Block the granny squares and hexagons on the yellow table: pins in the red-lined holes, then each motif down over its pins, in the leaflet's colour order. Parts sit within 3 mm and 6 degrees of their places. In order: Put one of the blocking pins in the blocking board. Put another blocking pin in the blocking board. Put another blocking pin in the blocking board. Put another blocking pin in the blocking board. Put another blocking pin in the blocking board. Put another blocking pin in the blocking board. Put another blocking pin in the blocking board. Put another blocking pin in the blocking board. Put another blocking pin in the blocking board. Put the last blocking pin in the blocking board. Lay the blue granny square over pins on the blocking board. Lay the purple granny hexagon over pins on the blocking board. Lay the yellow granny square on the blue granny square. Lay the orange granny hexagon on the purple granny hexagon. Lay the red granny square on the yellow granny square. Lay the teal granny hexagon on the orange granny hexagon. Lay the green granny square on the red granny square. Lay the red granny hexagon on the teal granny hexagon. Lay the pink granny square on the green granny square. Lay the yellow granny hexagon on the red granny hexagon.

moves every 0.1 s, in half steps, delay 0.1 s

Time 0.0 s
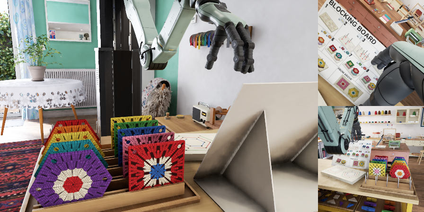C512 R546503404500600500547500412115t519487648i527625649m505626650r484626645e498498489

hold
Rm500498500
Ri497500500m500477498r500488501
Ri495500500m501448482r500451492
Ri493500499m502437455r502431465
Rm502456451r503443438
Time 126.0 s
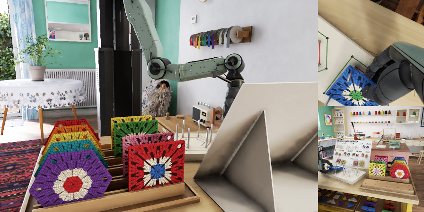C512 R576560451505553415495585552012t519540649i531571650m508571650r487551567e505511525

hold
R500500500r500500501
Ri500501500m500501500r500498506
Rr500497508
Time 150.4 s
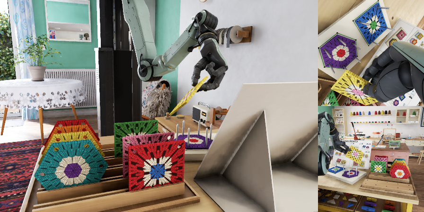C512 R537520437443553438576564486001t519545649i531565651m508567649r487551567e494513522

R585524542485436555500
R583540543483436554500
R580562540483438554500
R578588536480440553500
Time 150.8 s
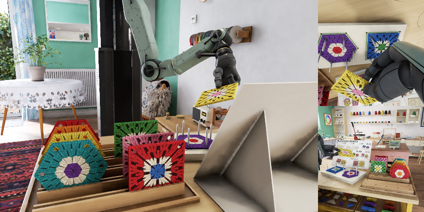C512 R557525446465523409542590506001t519545649i531565651m508567649r487551567e497514530

R568598531481446546500
R550592523486458536500
R531570514491472521500
R513540506497484510500
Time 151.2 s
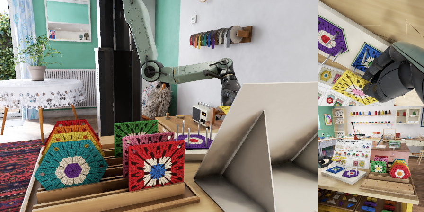C512 R572541452496503400508600503001t519545649i531565651m508567649r487551567e496515535

R503516501t503513495m499495498
R500506500500498500500
hold
R500500500502500499500
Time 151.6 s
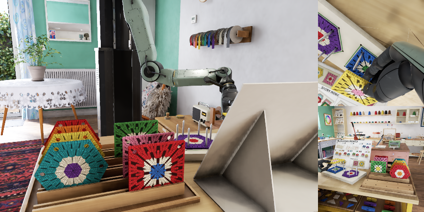C512 R576549453506500400500600500001t519546648i531565651m508567649r487551567e496515535

hold
hold
R499504498500502496500
R499508498503502492500
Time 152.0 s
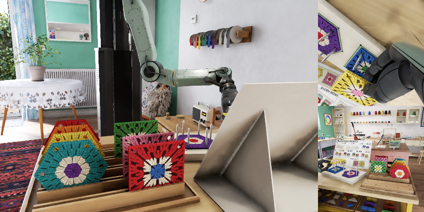C512 R576549453506500400500600500001t519546648i531565651m508567649r487551567e496515535

R499510498505502491500
R499510498505502490500
R499510496
R500508494
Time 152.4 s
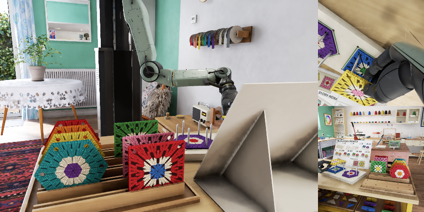C512 R576551453504503400507600503001t519546648i531565651m508567649r487551567e495515535

R499504496
R494500502
R495500504
R498500507
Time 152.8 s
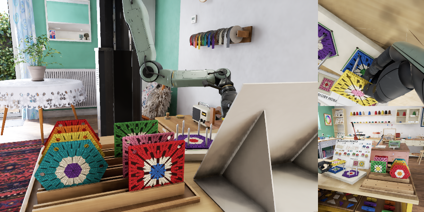C512 R575552452504503400507600504001t519546648i531565651m508567649r487551567e494515535

R502500506
R506502504
R507502502
R506500498
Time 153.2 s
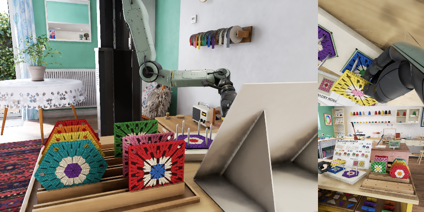C512 R575552453504503400507600504001t519546648i531565651m508567649r487551567e494515536

R504500494
R502500493
R498500494
R494502496
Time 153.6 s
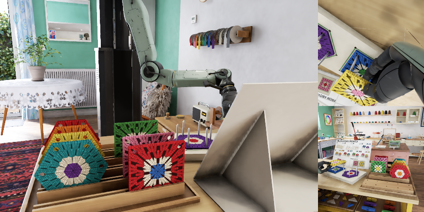C512 R577552452504503400507600503001t519546648i531565651m508567649r487551567e495515535

R494504502
R498506505
R500508504
R500510500
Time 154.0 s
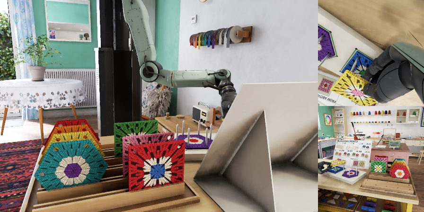C512 R576553452504503400508600504001t519546648i531565651m508567649r487551567e495515535

R500506500
hold
hold
hold
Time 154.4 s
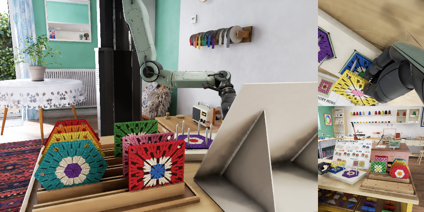C512 R576555453505503400507600503001t519546648i531565651m508567649r487551567e495515535

R499502498511500500500
R499504496524500501500t502509498i498494498m500496499
R500500496527500502500t501503499i499498499m500499499
R502498495527500502500t500500499i500501500m500501500
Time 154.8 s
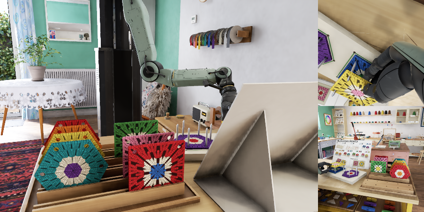C512 R576556452505515401507599515002t519545649i531565651m508567649r487551567e495515534

R502500495529500502500t500500499
R500504496528500500500t500499500i500501500m500501500
R500508496526500501500i500501500m500501500
R502508493527500502500t500497500i500503500m500503500
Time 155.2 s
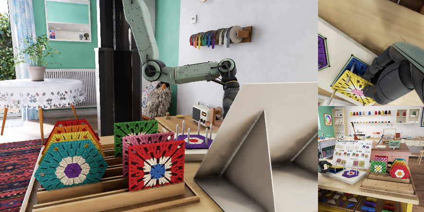C512 R576557452505535406506593535005t519543648i531566651m508568649r487551567e498514531

R500508494527502502500i500503500m500503500
R500506494524502501500i500503500r500500501
R500504496515500500500t501500500m500499500
Ri500502500m500499500r500499503
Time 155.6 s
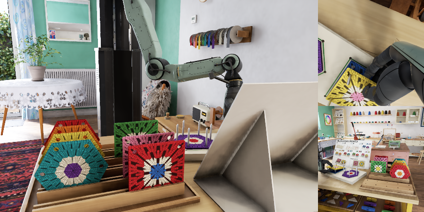C512 R576559451504552415505585552011t519541648i531570651m508571649r487551568e503512526

hold
Rr500499502
R500500504
R499500524
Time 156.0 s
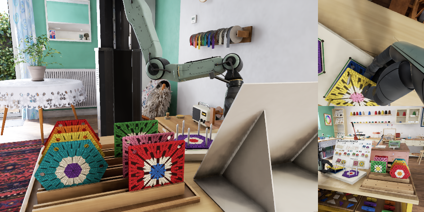C512 R576559451504553415505585553011t519541648i531571651m508571649r487550570e503511525

R496500545
R497500546
R497500536i500501499m500501500r500499503
R498500518r500499506
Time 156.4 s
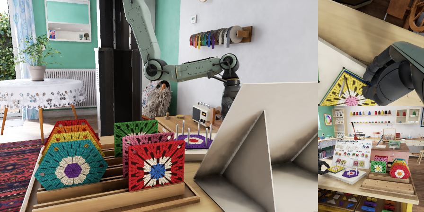C512 R576560460504552415505585553011t519541648i531571651m508571649r487550571e500513528

Rr500499507
hold
Rr500500503
R500498500t500497500i499502500m500503500
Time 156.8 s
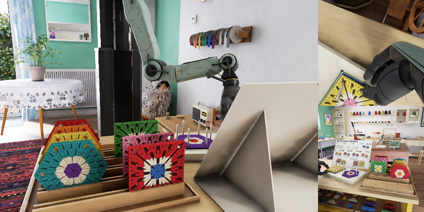C512 R575560461504553415505585553012t519541648i531572650m508571649r487549578e500513529

R500488500
R500472500r500500501
R495442498502504499500
R488414492501508497500
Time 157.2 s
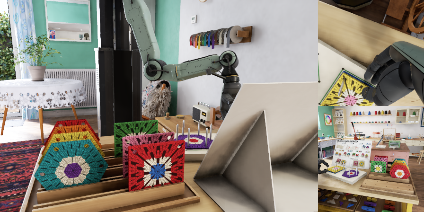C512 R575555461504553415505585553017t519538648i530574650m508574649r487549580e500513529

R469412480503518492500
R446426467506532487500
R423454451508548482500
R406478440508558477500
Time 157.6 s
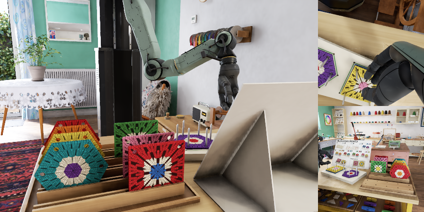C512 R566537456493556418522582554017t519538648i530574650m508574649r487549580e500513526

R397488435509562475500
R393490435509564473500
R392492433509566473500
R392492433507566474500
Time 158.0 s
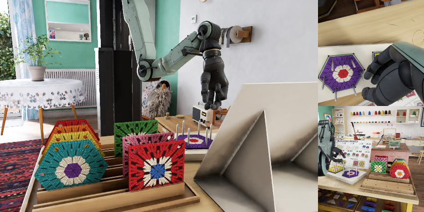C512 R542535442469566432561569539017t519538648i530574650m508574649r487549580e493514521

R392492433507564474500
R390492434506564472500
R389490432504564473500
R388492432504564473500
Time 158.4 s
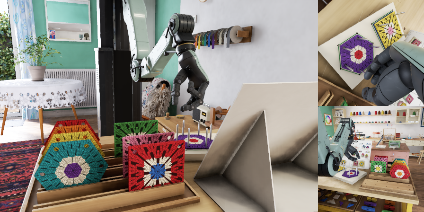C512 R516534428456579456586550505017t519538648i530574650m508574649r487549580e485513515

R388492432504564471500
R388492432504564471500
R386492433503564469500
R384492434501564470500
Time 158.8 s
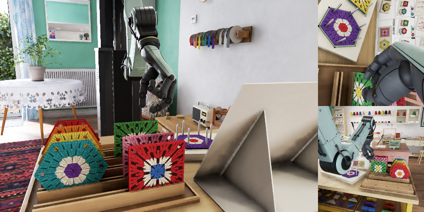C512 R491533414461590482587530462017t519538648i530574650m508574649r487549580e477512507

R384492434501562470500
R384492434498562468500
R385494436498562468500
R391498442499558470500
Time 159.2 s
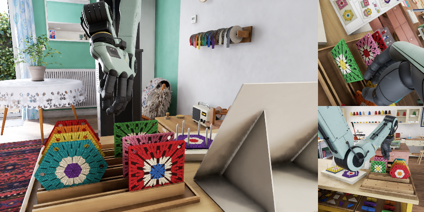C512 R469532401477597497568513428017t519538648i530574650m508574649r487549580e466508499

R407506450497548475500
R432514462495538481500
R461514477496524489500
R483510489499510496500
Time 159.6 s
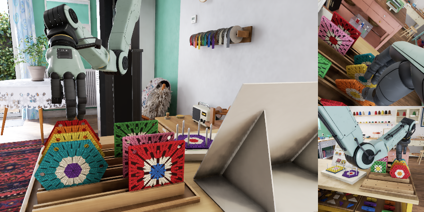C512 R449533390498600501537501407017t519538648i530574650m508574649r487549580e456505494

R497506497
hold
hold
R503500501498500501500
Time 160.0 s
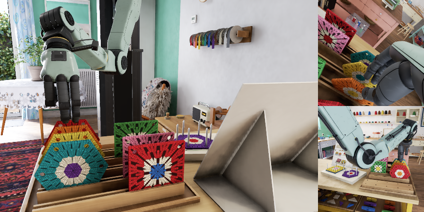C512 R446534389500600500533500406017t519538648i530574650m508574649r487549580e455504493

hold
hold
R500506500
R500514500
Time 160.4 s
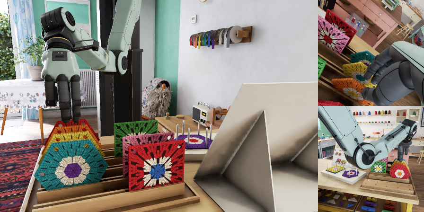C512 R447534389500600500533500406017t519538648i530574650m508574649r487549580e456505494

R502526499
R502534499
R502526499
R502514499
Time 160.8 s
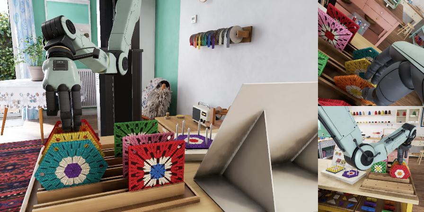C512 R447541389500600500533500406017t519538648i530574650m508574649r487549580e456505495

hold
hold
Rt500501500i500499500m500499500
Rt500504500i500496500m500496500
hold
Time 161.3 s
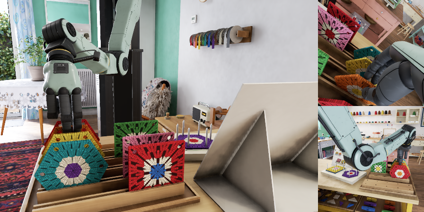C512 R447542389500600500533500406017t519538648i530574650m508574649r487549580e456506496

Rt500503500i500496500m500496500
R500500500t500503500i500496500m500496500
Ri500496500m500496500
Rt500503500i500496500m500496500
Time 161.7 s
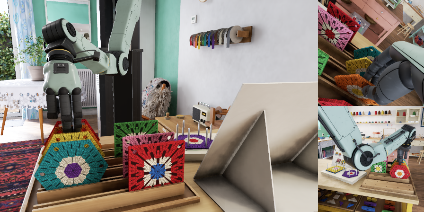C512 R447542389500600500533500406007t519543648i530569650m508569650r487549580e456506496

Rt500503500i500495500m500495500
Rt500499500i501500500m501500500
Rt501505499i500499499m500499499r500500499
Rt501511497i499497498m499497498r500500496
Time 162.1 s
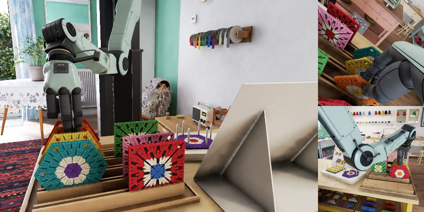C512 R447541389500600500533500406004t519543649i531565650m508566650r487549580e456506496

Rt501513496i498495498m499495497
Rt501511496r500500496
Rt501511496i499493498m500494497r500500497
Rr500500497
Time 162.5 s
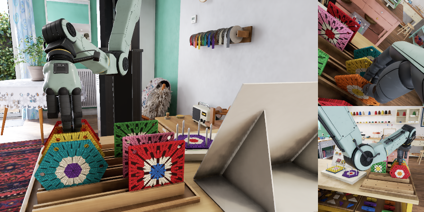C512 R447542389500600500533500406002t520546648i530566650m508566649r487549576e456506496

Rr500500497
Rr500501497
R500498500
R500490500m499494498r500501497
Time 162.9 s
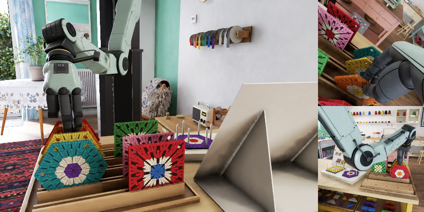C512 R447542389500600500533500406001t520545648i531565650m508566649r487549572e456506496

R500476500
R500444500
R500414500r500501498
R501398504501498502500
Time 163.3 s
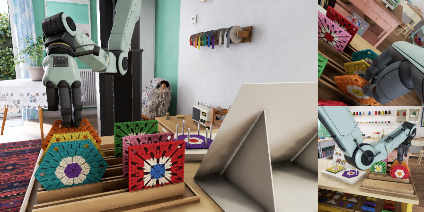C512 R447538389500600500533500406001t520545648i531565650m508565650r487550569e456505494

R507392508500496504500
R519394521500488511500
R532404539501478519500
R549428560501468530500
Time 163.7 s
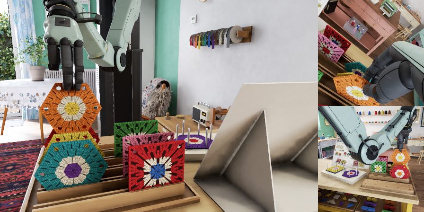C512 R449512391496600498537500407001t519545648i531565650m508565650r487551567e455501488

R565458578499458537500
R574492585495452541500
R577520588490450545500
R577536588493448548500
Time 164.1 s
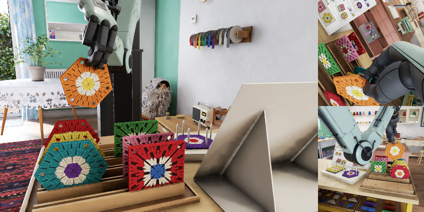C512 R461502406471595489561510422001t519545648i531565650m508565650r487551567e463505492

R575540582497446548500
R577540575500444549500
R577540571502444549500
R572538564499446548500
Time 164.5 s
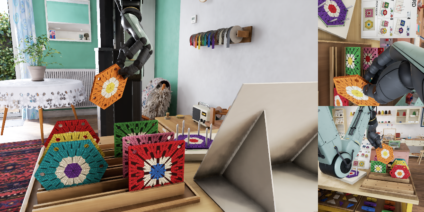C512 R477509424447578467580534451001t519545648i531565650m508565650r487551567e474514512

R568538557496448545500
R568538553493448543500
R568538548492448544500
R569538544492446544500
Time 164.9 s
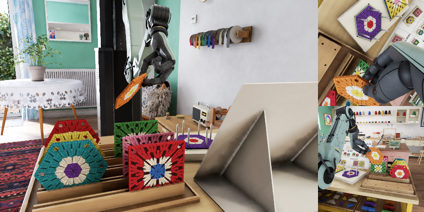C512 R492517436441555441576562482001t519545648i531565650m508565650r487551567e476518531

R567536538490446545500
R568538536488446546500
R571544534485442549500
R574552531484438552500
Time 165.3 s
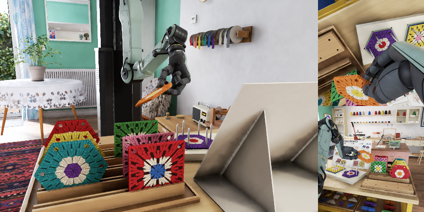C512 R508524443455529416552586502001t519545648i531565650m508565650r487551567e470518544

R573568527483440550500
R566582521483446545500
R550584517486456536500
R532576511490468523500
